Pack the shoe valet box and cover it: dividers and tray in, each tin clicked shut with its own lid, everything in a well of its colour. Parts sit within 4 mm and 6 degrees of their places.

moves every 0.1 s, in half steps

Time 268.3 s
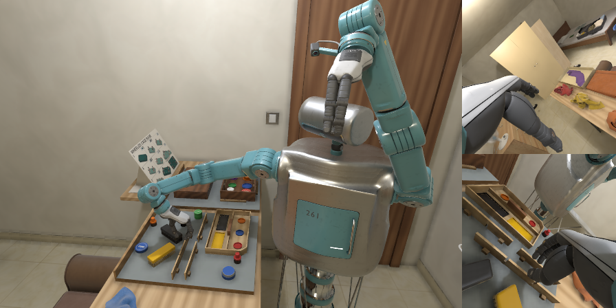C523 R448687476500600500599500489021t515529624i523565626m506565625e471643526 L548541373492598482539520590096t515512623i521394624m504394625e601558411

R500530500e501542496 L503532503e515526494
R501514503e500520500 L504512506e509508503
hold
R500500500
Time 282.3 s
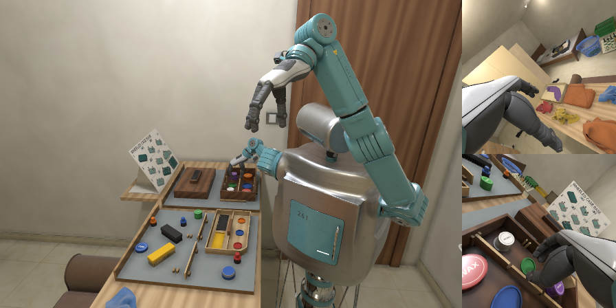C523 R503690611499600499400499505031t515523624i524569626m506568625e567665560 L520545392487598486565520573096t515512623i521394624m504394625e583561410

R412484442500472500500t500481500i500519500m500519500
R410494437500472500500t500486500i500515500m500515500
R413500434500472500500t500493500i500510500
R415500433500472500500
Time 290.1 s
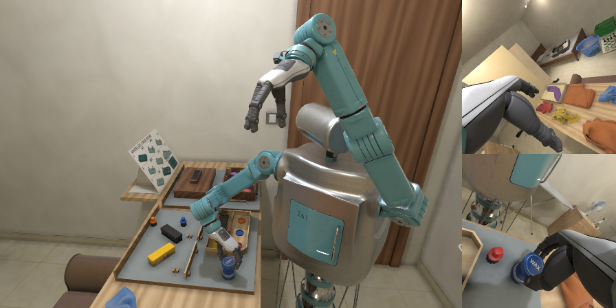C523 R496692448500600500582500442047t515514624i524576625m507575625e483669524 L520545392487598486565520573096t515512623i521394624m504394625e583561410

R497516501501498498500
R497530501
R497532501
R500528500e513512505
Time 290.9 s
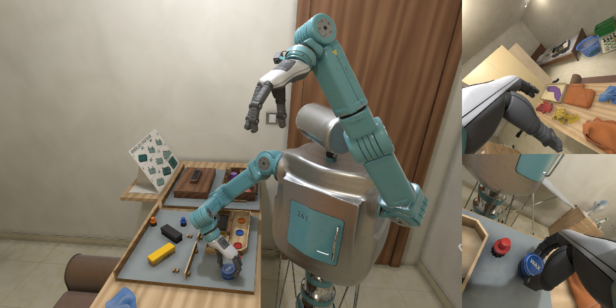C523 R496702448501600500582500443047t515514624i524576625m507575625e486672526 L520545392487598486565519574096t515512623i521394624m504394625e583561410

Rt503520497
hold
hold
R500500500t501510499i499495499m500495499
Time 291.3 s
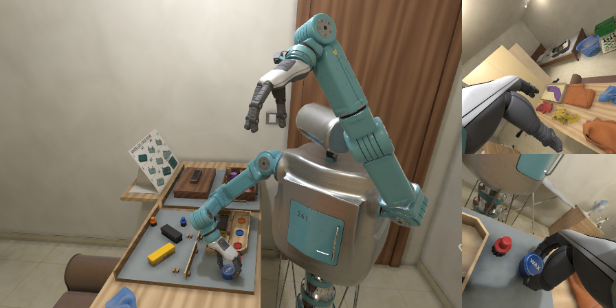C523 R496703448501600500582500443047t516514624i524576625m507575625e487672526 L520545392487598486565520574096t515512623i521394624m504394625e583561410

R500498500t499500500i500499500m500500501
R500496500t499499500i500501500m500501500
R500494500t499499500i500502500m500502500
R500484500t500499500i500502500m500502499
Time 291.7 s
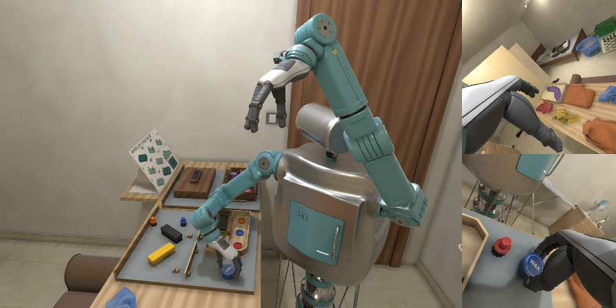C523 R496702448500600500582500443050t515512625i524577625m507577626e487672526 L520545392487598486565519574096t515512623i521394624m504394625e583561410

R500476500t500498500i500503500m500503500
R500484500t500496500i500505500m500506500
R500494500t500498500
Rt500500499
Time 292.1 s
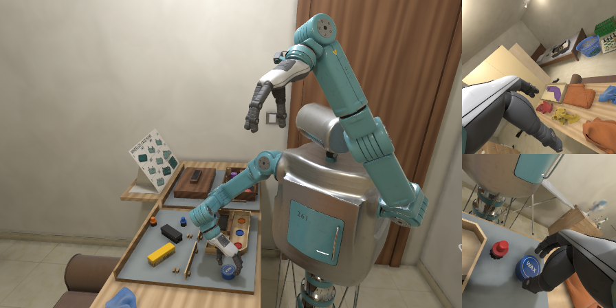C523 R496699448500600500582500443058t515509625i524582625m507582625e485671525 L520545392487598486565519574096t515512623i521394624m504394625e583561410

Rt500501500
Rt500504500i500497500m500497500
Rt500509500i500491500m500491500
Rt500513500i500488500m500488500
Rt500512500i500488500m500488500
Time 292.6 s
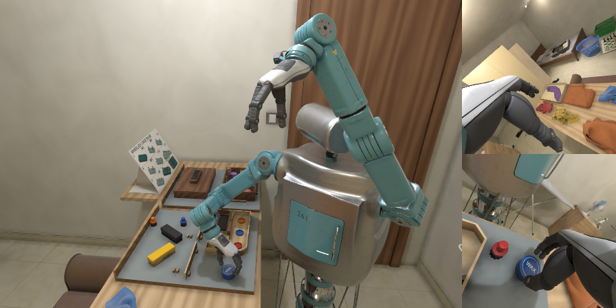C523 R496699448500600500582500443044t515517624i524576625m507576625e485671525 L520545392487598486565519574096t515512623i521394624m504394625e583561410

Rt500510500i500493500m500495500
Rt500502500i500495500m500495500
Rt500503500i500496500m500496500
Rt500499500i500499500m500499500
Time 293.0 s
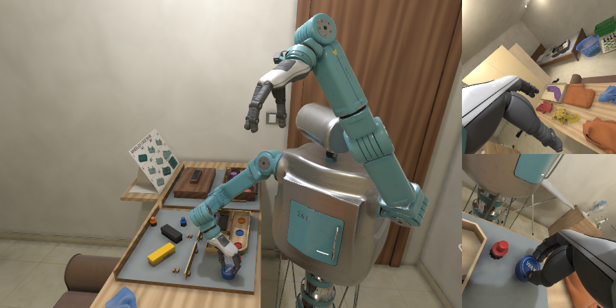C523 R496699448500600500582500443028t515524624i524567625m507568625e485671525 L520545392487598486565519574096t515512623i521394624m504394625e583561410

Rt500505499i499498499m500498499
Rt500502500i500499500m500499500
Rt500503500i500498500m500498500
Rt500507499i500496500m499496499
R499502502t500501500i500500501m500499500
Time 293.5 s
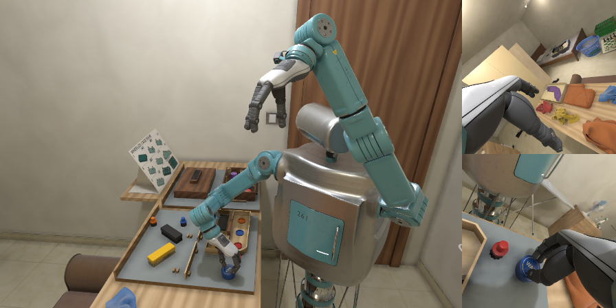C523 R496699448500600500582500443022t515528624i524565625m507565625e485671525 L520545392487598486565519574096t515512623i521394624m504394625e583561410

Ri500501500
Rm500502501
hold
hold
R497502501
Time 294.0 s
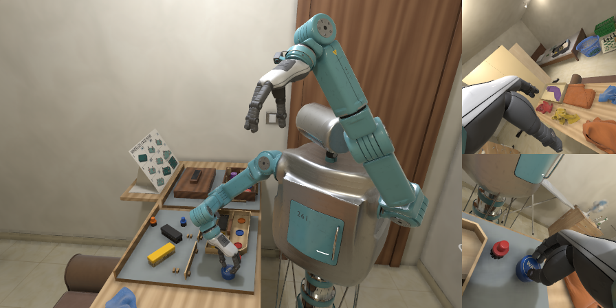C523 R496699448500600500582500443022t515528624i524565625m506566626e486671525 L520545392487598486565519574096t515512623i521394624m504394625e583561410

hold
R500502500
R500504500
R500510500
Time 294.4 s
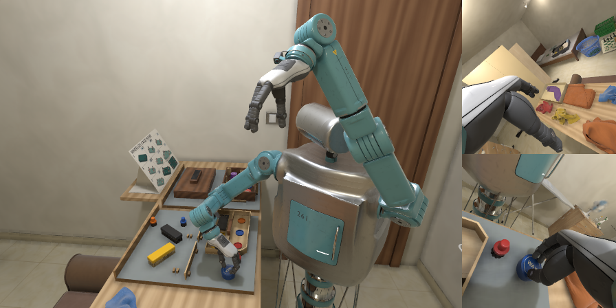C523 R496699448500600500582500443022t515528624i524565625m506566625e486671526 L520545392487598486565520574096t515512623i521394624m504394625e583561410

R500514500
R500520500
R499524502
R499524502
Rt499500501i500501501
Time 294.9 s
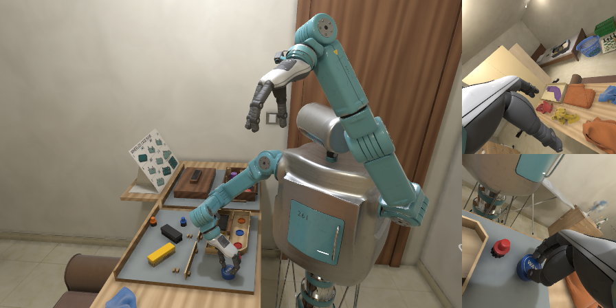C523 R496700448500600500582500443022t516528624i524565625m506565625e486671526 L520545393487598486565520573096t515512623i521394624m504394625e583561410

hold
hold
R499508502t499496500i500504500m501504500
R499496502t499489500i500511500m501511500
R500494500t499481500i500517500m501516500
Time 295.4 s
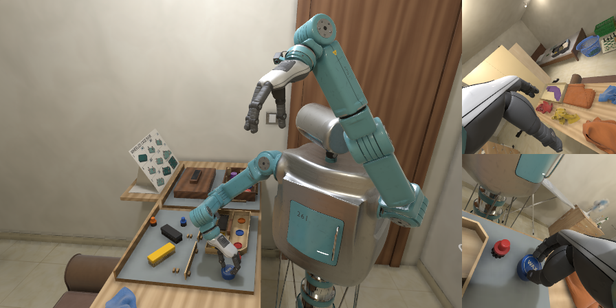C523 R495699448500600500582500443034t515523624i524572625m507572625e486671526 L519545392487598486565519574096t515512623i521394624m504394625e583561410

R500494500t500478500i500519500m500517500
Rt501487500i500511500m499511500
Rt501495500m499505500
hold
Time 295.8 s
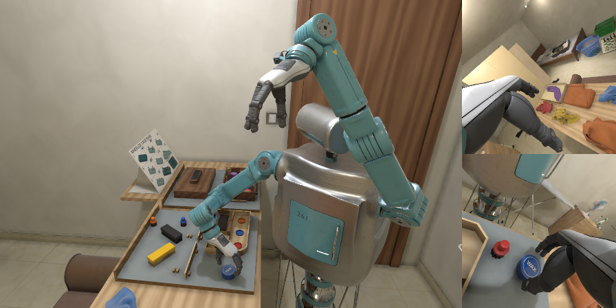C523 R496699448500600500582500443063t515507625i524586626m506585625e485671526 L520545392487598486565520573096t515512623i521394624m504394625e583561410

hold
Rt500501500
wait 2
R500502500
R500512500
R500522500
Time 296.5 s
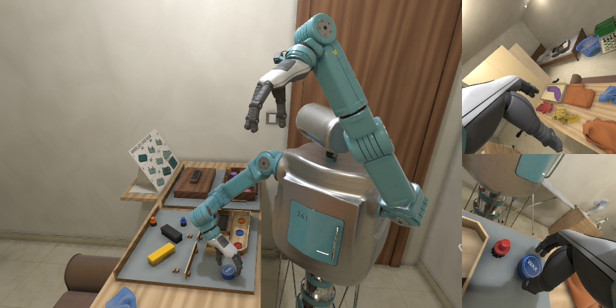C523 R496700448500600500582500443062t515508625i524586626m506585625e486671526 L520545392487598486565520574096t515512623i521394624m504394625e583561410

R500522500
R500514500
R500506500
hold
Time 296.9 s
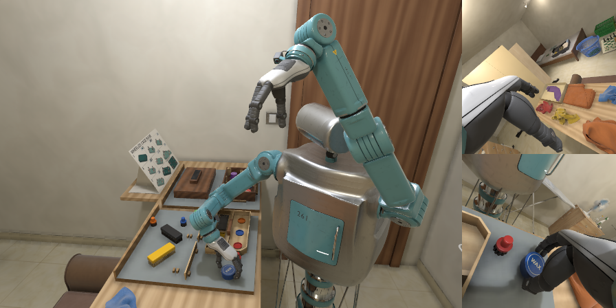C523 R495703448500600500582500443062t515508625i524586626m506585625e487672526 L520545392487598486565519574096t515512623i521394624m504394625e583561410

hold
Rt500502500i500498500m500497500
Rt500505500i500495500m500495500
Rm500495500
Rt500504500i500495500m500495500
Rt500504500i500495500m500495500
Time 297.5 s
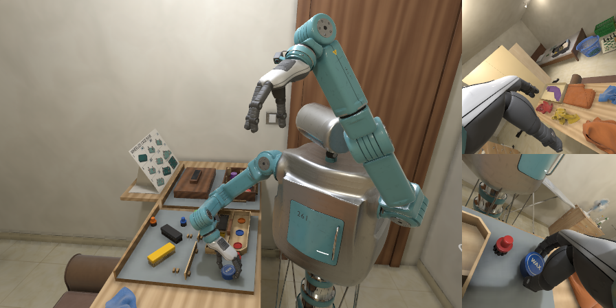C523 R495703448500600500582500443052t515513625i524580626m506580625e487672526 L520545392487598486565519574096t515512623i521394624m504394625e583561410

Rt500504500i500495500m500495500
Rt500499500i500495500m500495500
Rt500504499i500499499m500498499
Rt501512498i499496499m500496498
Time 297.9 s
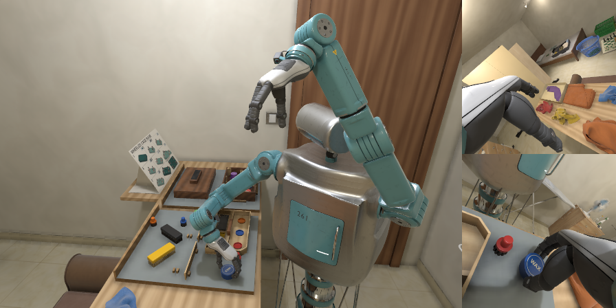C523 R495703448500600500582500443049t515513624i524577625m506576625e487672526 L520545392487598486565519574096t515512623i521394624m504394625e583561410

Rt501520497i499494499m500494498
Rt501519497i499492499m500492498
Rt501519497i499490499m500490498
R500498500i499489499
R500490500
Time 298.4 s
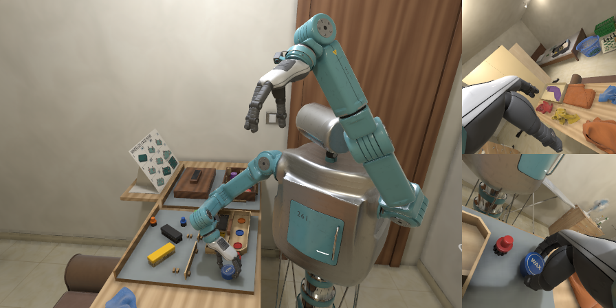C523 R495703448501600500582500443047t515515624i524577625m506577625e487672526 L520545392487598486565519574096t515512623i521394624m504394625e583561410

R500484500
R500488500
hold
hold
hold
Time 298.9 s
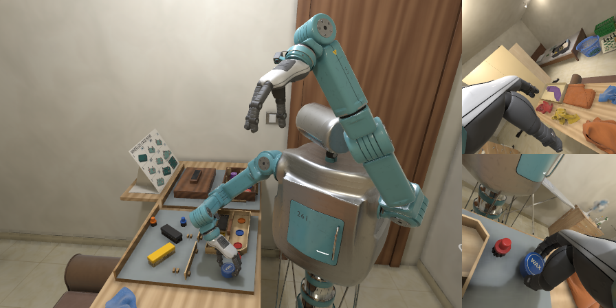C523 R495701448500600500582500443047t515515624i524577626m506576625e486671526 L520545392487598486565519574096t515512623i521394624m504394625e583561410

R500496500 L502496501
R500484500e496476505 L501484503e500486506
R500468500e491452507 L502466505e499470510
R499454502499500502500e490436509 L503452503e504454520
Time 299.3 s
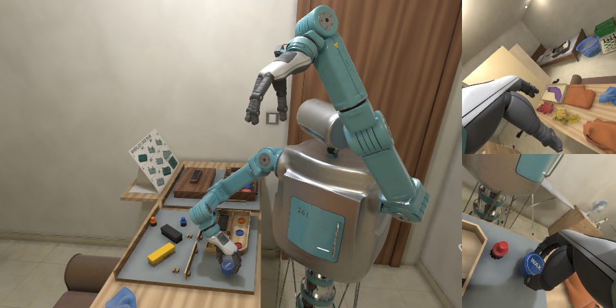C523 R495696448500600500582500443047t515515624i524577626m506576625e485666527 L520540393487598486565520573096t515512623i521394624m504394625e583558412

R502446501e491436507 L502446501e515440549
R502442501e490438505 L498442499e525432570
R500448500e495444502 L498448499e518440546
R500452500e497446503 L498452499e509452518
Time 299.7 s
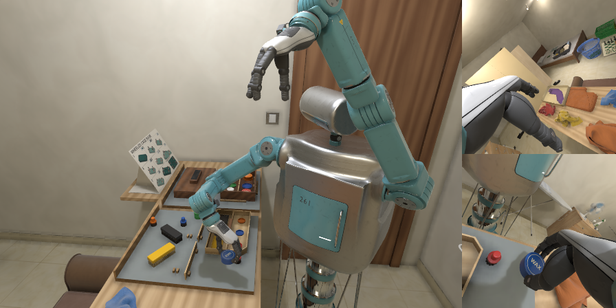C523 R496684449500600500582500443047t515515624i524577626m506576625e483653528 L521528393486598485565520573096t515512623i521394624m504394625e587544423

R501458498e499448504 L495456496e503458503
R498458499e499448504 L495456496e502458501
R500464500e501450504 L496462499e499460497
R500478500e499460504 L498476499e493476491
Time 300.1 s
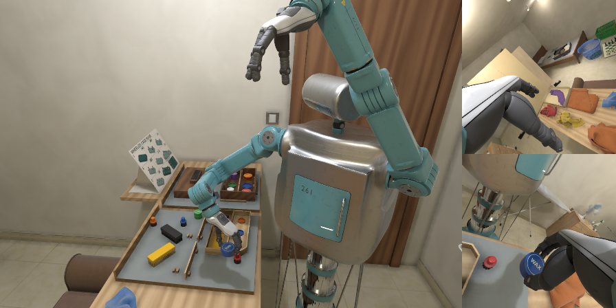C523 R496676448500600500582500443047t515515624i524577626m506576625e483641528 L520520393487598485565520573096t515512623i521394624m504394625e587535423

L497492497e491494490
Le495504496
L501502498
Le502500501
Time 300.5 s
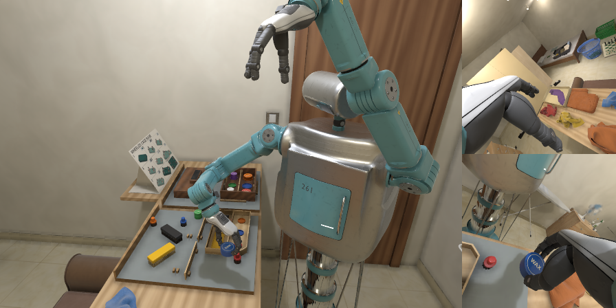C523 R495676448500600500582500443047t515515624i524577626m506576625e483639528 L520520392487598486565519573096t515512623i521394624m504394625e585535421

hold
B500500497
B500500485
B499500468
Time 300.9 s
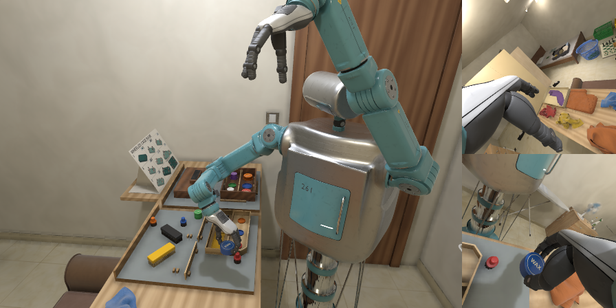C523 R495676451500600500580500440047t515515624i524577626m506576625e484639530 L517520394486598486567519572096t515512623i521394624m504394625e585535422

B498501452
B498501442
B498501439
B498500445
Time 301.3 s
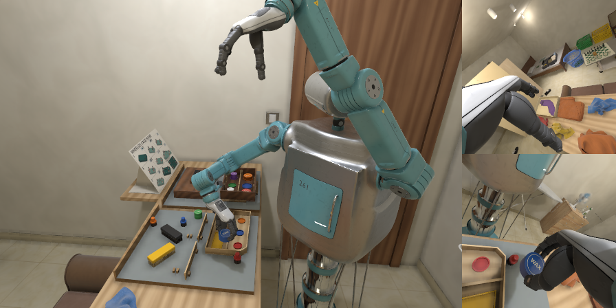C523 R493676469500600500569500427047t515515624i524577626m506576625e495639548 L505520409484598488579519559096t515512623i521394624m504394625e577535424

B499500457
B500500474
hold
hold
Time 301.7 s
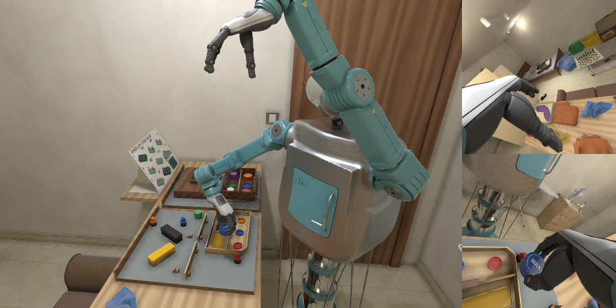C523 R492676476500600500564500423047t515515624i524577626m506576625e502639557 L501520415484598489582519553096t515512623i521394624m504394625e572535426

hold
hold
hold
R487504525500502500500
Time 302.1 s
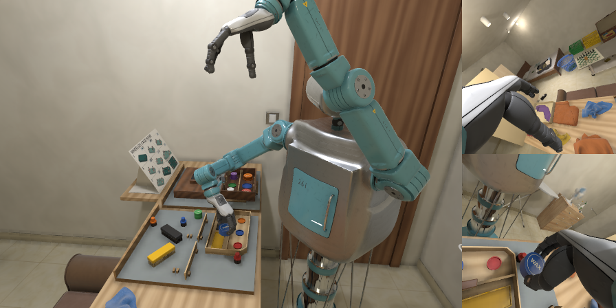C523 R492676476500600500564500423047t515515624i524577626m506576625e501639556 L501520415484598490582519554096t515512623i521394624m504394625e573535426

R474510552500504500500
R461514575500508500500
R456518591500510500500
R457518599500510500500
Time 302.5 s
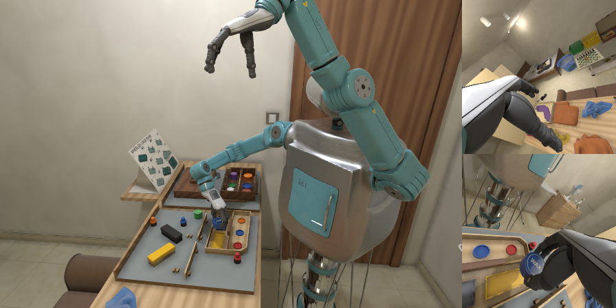C523 R484679493500600499559500419047t515515624i524577626m506576625e505633568 L501520415484598490582519554096t515512623i521394624m504394625e572535426

R460518603502510501500
R467516603502510501500
R472516605500510500500
R478514607500510500500
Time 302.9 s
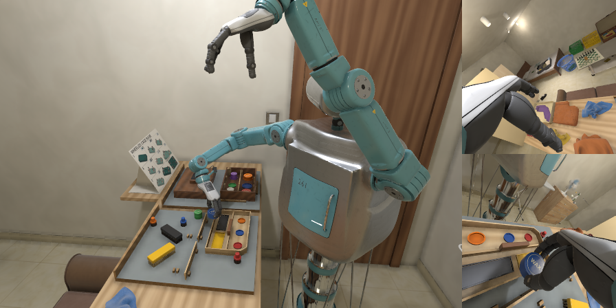C523 R477683515500600499553499415047t515515624i524577626m506576625e510620580 L501520415484598490582519554096t515512623i521394624m504394625e572535426

R482512606502510501500e527448539
R489510606502510501500e546492531
R496510609503512499500e560522527 Le500500500
R506508612503512499500e564526524
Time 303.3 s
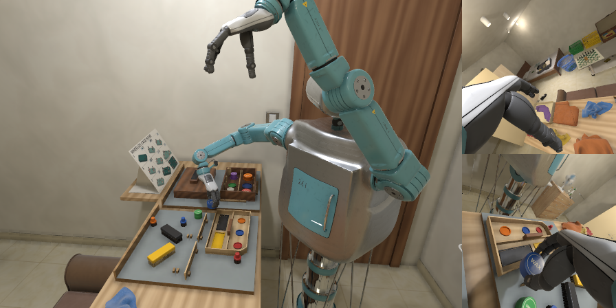C523 R475685538500600499546500411047t515515624i524577626m506576625e519617587 L501520415484598490582519554096t515512623i521394624m504394625e572535425

R514504613503512499500e562520522
R521502611503512499500e561514519
R529502607503512499500e560512516
R536502605503512499500e561508515
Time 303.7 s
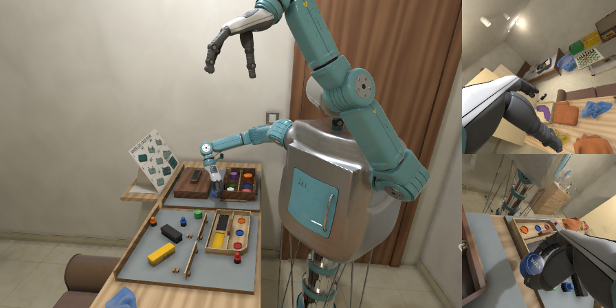C523 R479685561499600500538500407047t515515624i524577626m506576625e533620592 L501520415484598490582519554096t515512623i521394624m504394625e573534426

R544500604503512499500e561516508
R552500600501512498500e563522503
R557502594501512498500
R562504589503510499500
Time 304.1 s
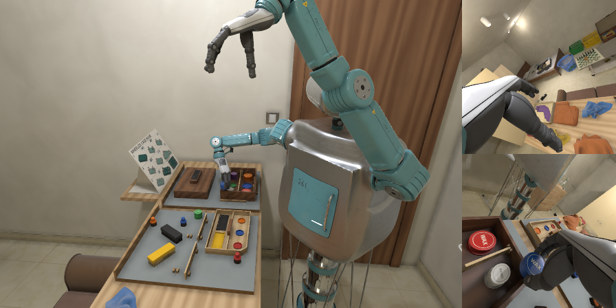C523 R490684582499600500529500404047t515515624i524577626m506576625e545623593 L501520415483598490582520554096t515512623i521394624m504394625e572535425

R569502589503510499500
R572502586501510498500
R574502580501510498500
R577502577501510498500e545484505
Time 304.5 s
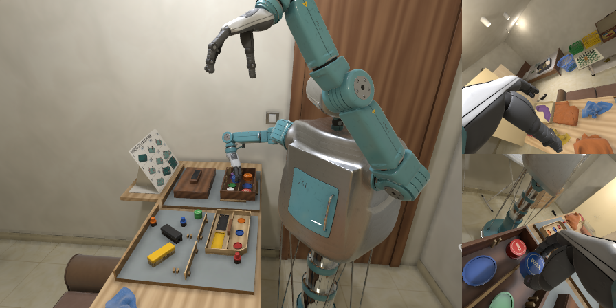C523 R505685600500600500522500403047t515515624i524577626m506576625e556622594 L501520415484598490582519554096t515512623i521394624m504394625e572535425

R578500574501510498500 Le504496506
R570500562503508499500
R556500547502506501500
R530500523
